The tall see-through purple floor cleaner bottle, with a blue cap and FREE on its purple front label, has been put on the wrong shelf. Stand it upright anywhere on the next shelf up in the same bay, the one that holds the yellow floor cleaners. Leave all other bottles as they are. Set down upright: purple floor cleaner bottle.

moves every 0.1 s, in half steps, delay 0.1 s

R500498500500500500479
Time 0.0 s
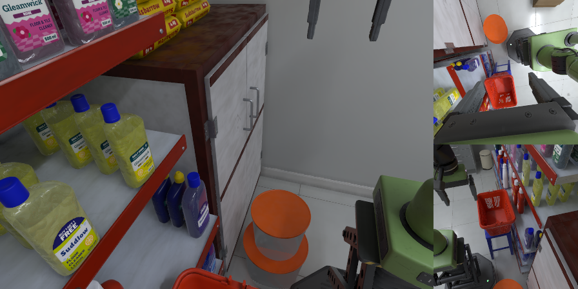C538 R554539376500600500594500465094e599514343

R493508501501502502500
R482522504504508505500
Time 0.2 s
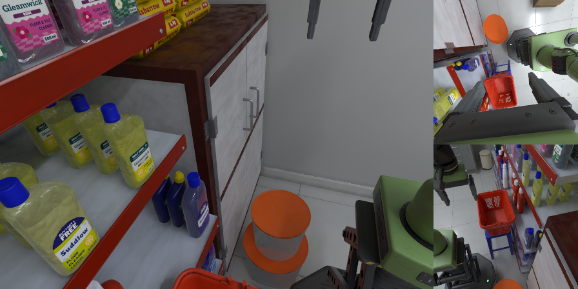C538 R553540376500600500593501464094e599513343

R469536506506514508500
R458544508507518512500
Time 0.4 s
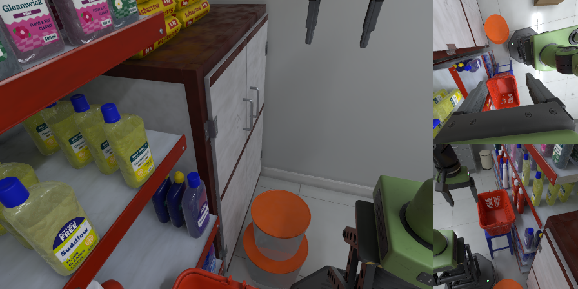C538 R549545377496600503591505458073e600513343

R452550507508518514500
R452554507508518514500
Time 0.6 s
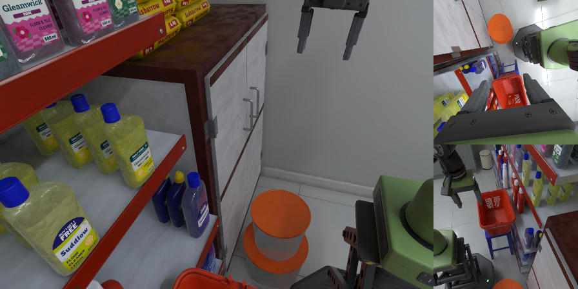C538 R545549377492600506588509454073e601513342

R455554507508520517500
R458554508506520518500
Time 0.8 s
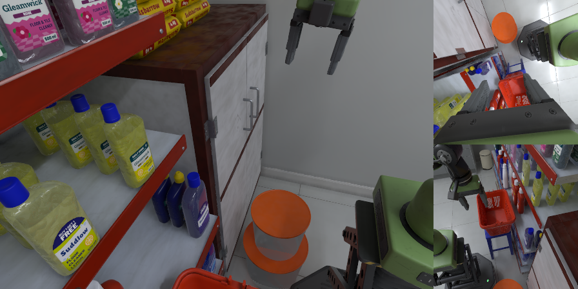C538 R540556378488599509584516448073e602513341

R458554508503520520500
R458554505500518523500
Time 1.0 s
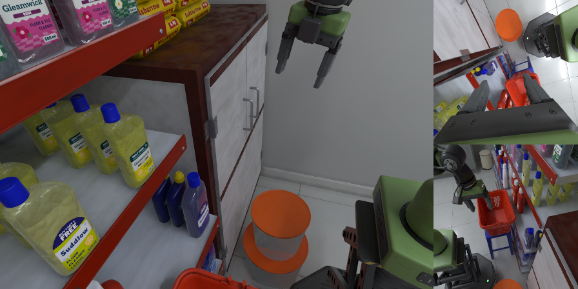C538 R534564379480597512577524440073e603513341

R460552504499518524500
R460552504497518525500
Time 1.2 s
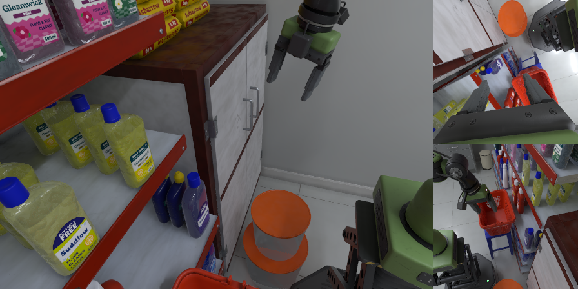C538 R531568380474596513572528436073e603513341

R460552504495518527500
R461550505495518527500
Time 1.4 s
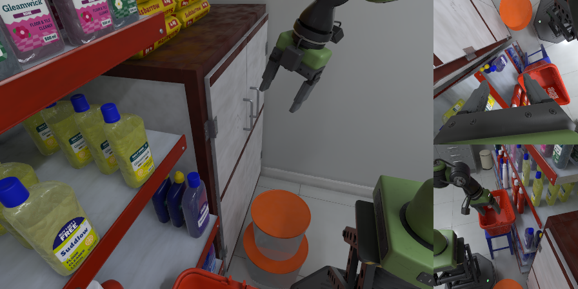C538 R525575380464592514562535430073e603513342

R462550507494518525500
R462550507494518525500
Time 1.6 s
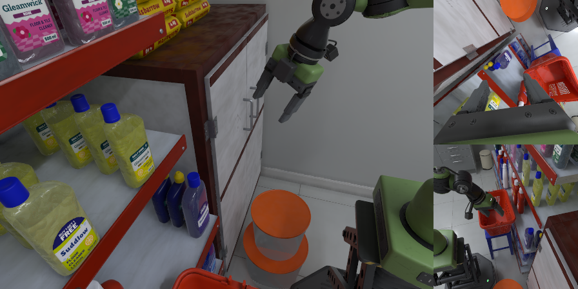C538 R522580381458590514556538426073e602513342

R461550505494518525500
R461548505493516523500
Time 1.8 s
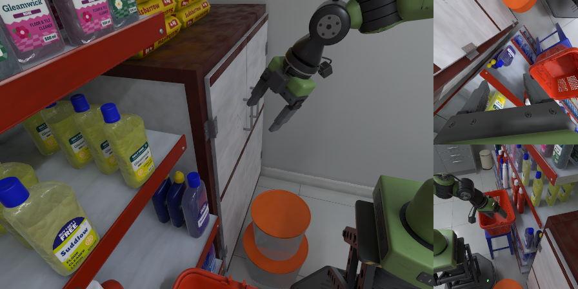C538 R518585381451586515547541422073e600513343

R464548506493516523500e474506518
R464548506493516523500
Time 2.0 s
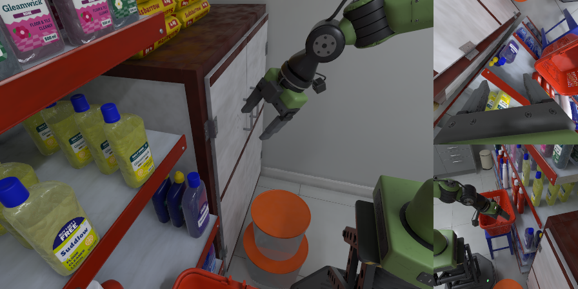C538 R514591382445582516539542418073e597514345

R465546507493518523500
R465546504492516522500
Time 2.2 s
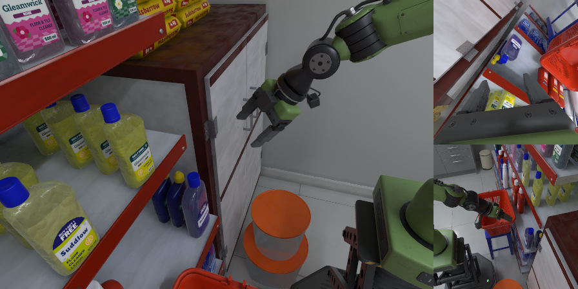C538 R510596383440578518530543415073e593515347

R467546506492516522500
R468546508491516525500
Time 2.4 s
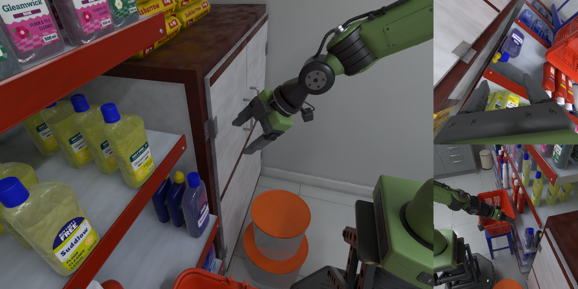C538 R506601383435573519521542412073e588517349

R467546506491516525500
R468544508492516522500
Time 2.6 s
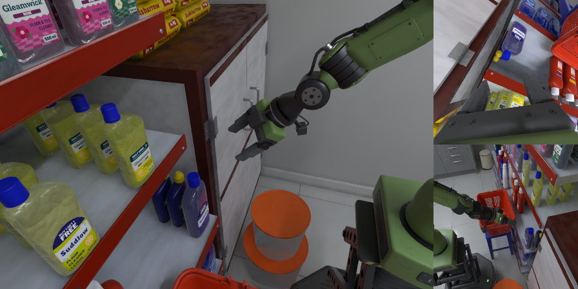C538 R502607384429568521512541409073e583519351

R469544506492516522500
R471546505491516525500
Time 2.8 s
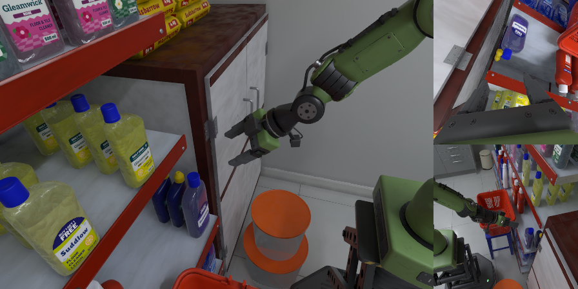C538 R499612385426563523503538408073e577523353

R471546505491516525500
R472546507491514525500
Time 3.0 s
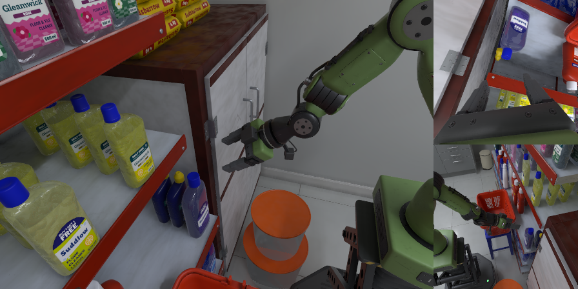C538 R496617385422556526494535406073e570527355

R473544508491514525500
R475544507493514526500
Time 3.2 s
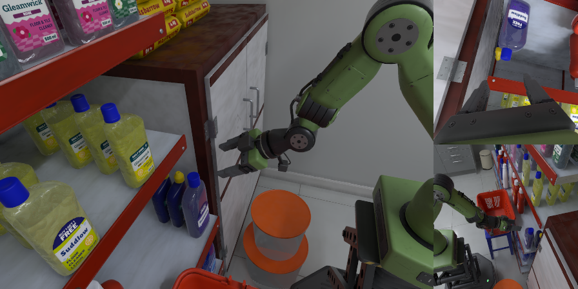C538 R492622386418550528486531406073e563533358

R477544506494512528500
R478546507492512529500
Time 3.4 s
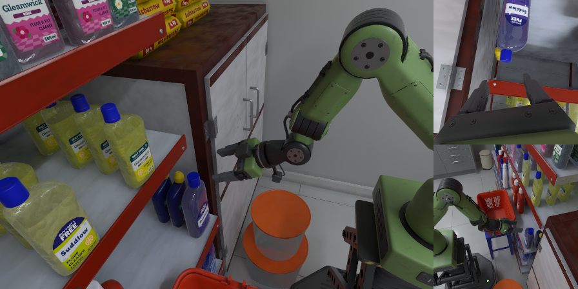C538 R490627387415542531479526406073e556541360

R481544508491512530500
R488544504491510530500
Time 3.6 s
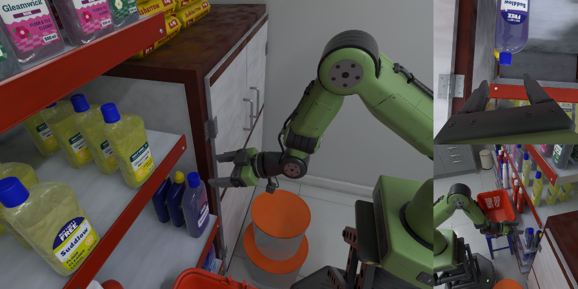C538 R487633388412534534472520406073e550549362

R495542504492508532500
R501538504493508533500e444602478
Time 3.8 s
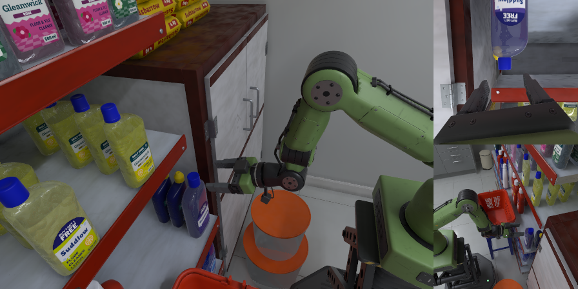C538 R486638389410525536467513407073e545559362

R501534502494506535500e453604476
R505530503497504535500e467600488
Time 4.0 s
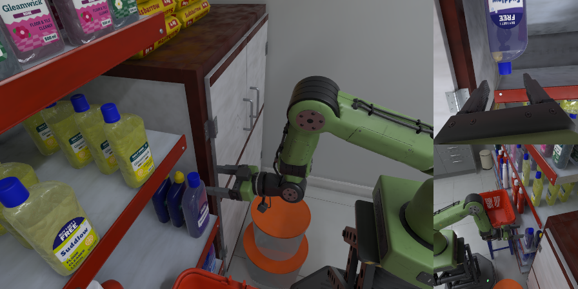C538 R486642389408514538463506407073e539571360

R507522499499502528500e481578495
R507510499499502518500
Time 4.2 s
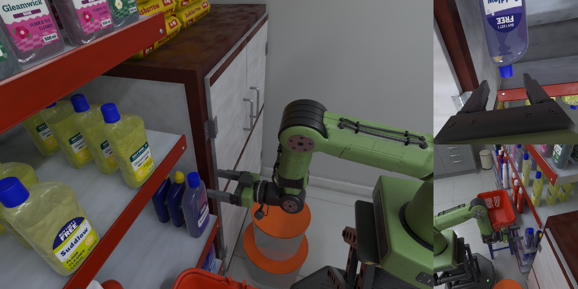C538 R487645389408504538462502408073e537579359

R504504499
R503498500500500503500
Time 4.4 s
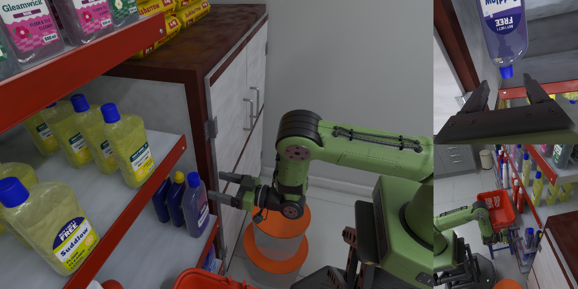C538 R487646389408501538462500408073e537582359

R503498500
hold
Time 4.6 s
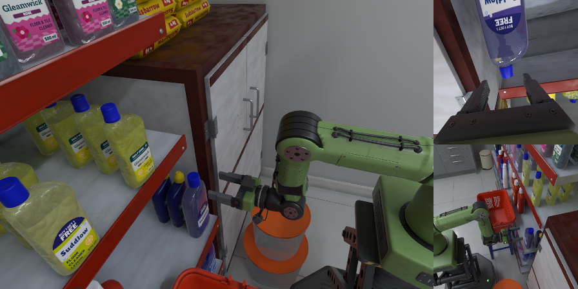C538 R487646389408500538462500408073e537582359

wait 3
R502496499
hold
R503496500
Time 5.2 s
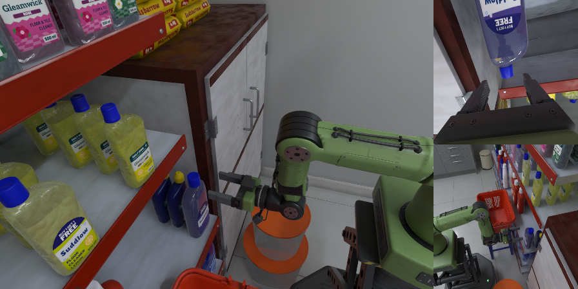C538 R487645389408500538462500408073e537582359

hold
hold
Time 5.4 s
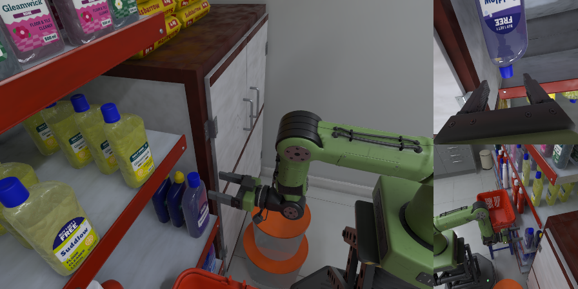C538 R487645389408501538462500408073e537582359

R481498505
R460498511
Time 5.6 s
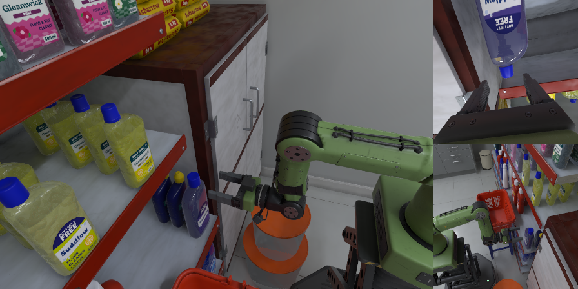C538 R486645389408500538462500408073e537582360

R444498519
R437498524
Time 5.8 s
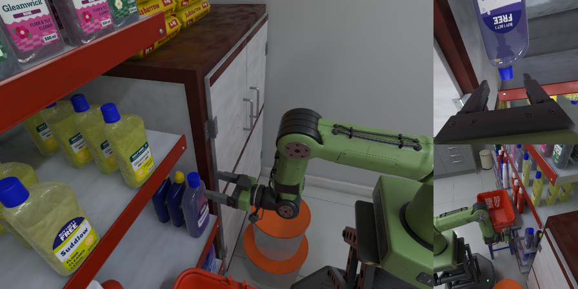C538 R480646391408500539461500408073e539582364

R440498524500500500500
R449498520
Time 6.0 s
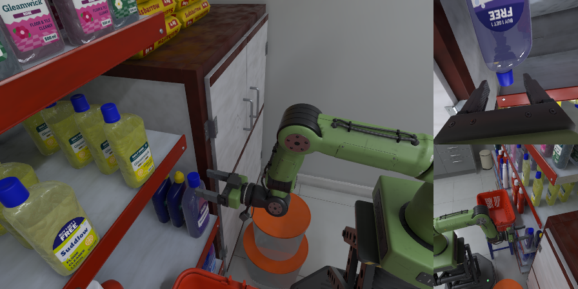C538 R474646394408500539461500408073e541583370

R461496515
R473496511
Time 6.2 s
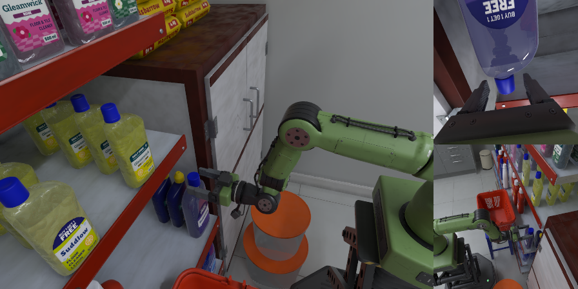C538 R469646396408500539461500408073e542584373

R488498504
R498498501
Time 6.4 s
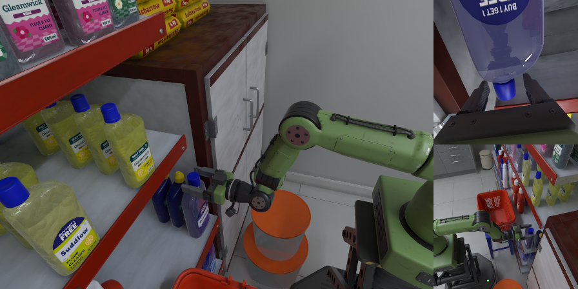C538 R466645397408500539461500408073e542585373

hold
R502496499
R502496499500500500460
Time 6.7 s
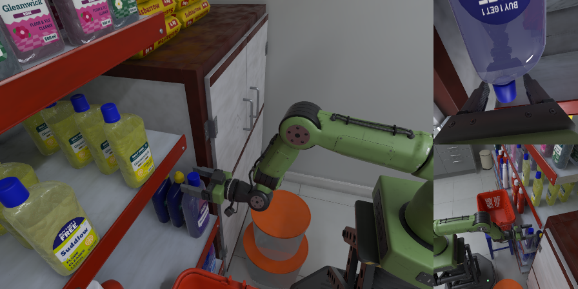C538 R466646397408500539461500408073e542585373

R502498499500500500460
R502498499500500500460
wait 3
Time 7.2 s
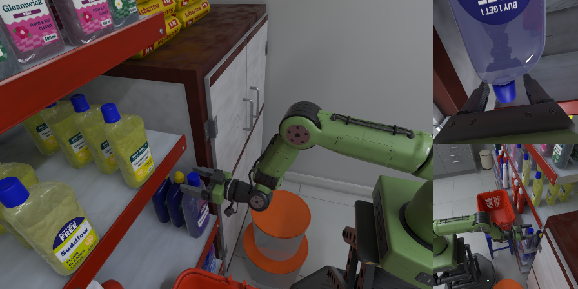C538 R466646397408501539461500408073e542585373

hold
hold
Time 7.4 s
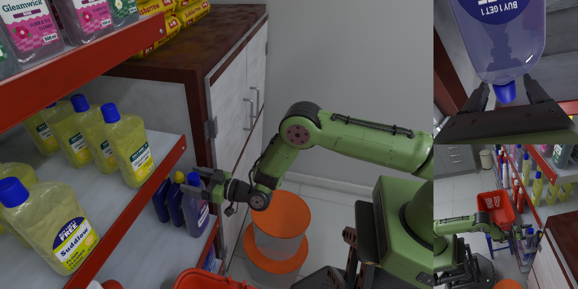C538 R466646397408501539461500408052e542585373

R503496500501500502460
R503496500501500502460
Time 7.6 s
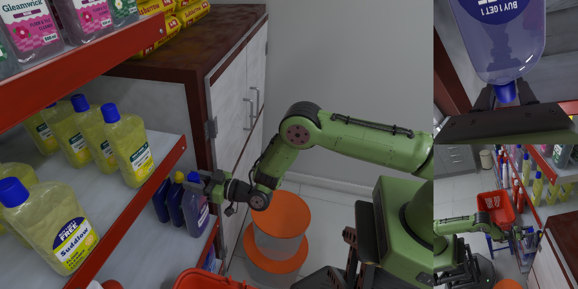C538 R466645397408500539461500408040e542585373

R502496499500500500490
R502498499500500500490
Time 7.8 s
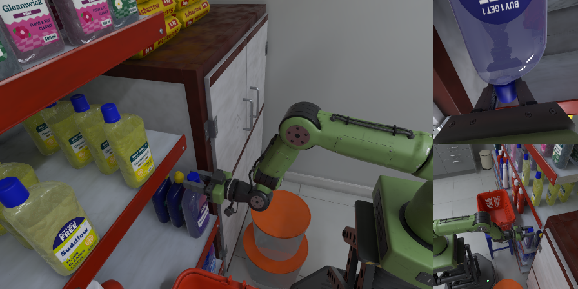C538 R466646397408500539461500408040e542585373

R502492496500500500490
R503474498
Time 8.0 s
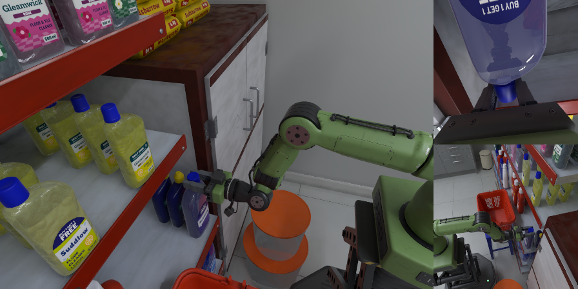C538 R466645397408500539461500408040e542585373

R506448498
R516420495
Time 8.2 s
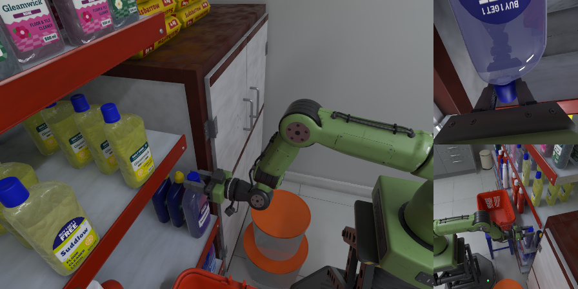C538 R467641397408501539461500408040e543580373

R530406486500498503500
R536398484500496503500
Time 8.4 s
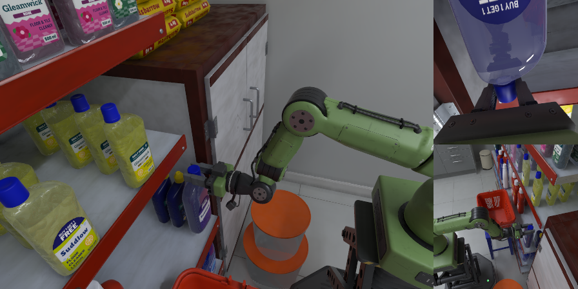C538 R470632395407502538462500407040e544571371

R532392485
R521386491502498503500
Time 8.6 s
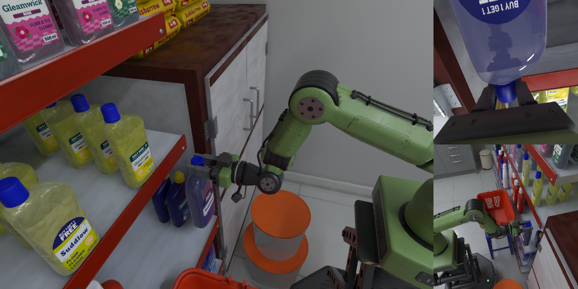C538 R474619393407501537463500407040e547560368

R510382497
R502382499500498503500
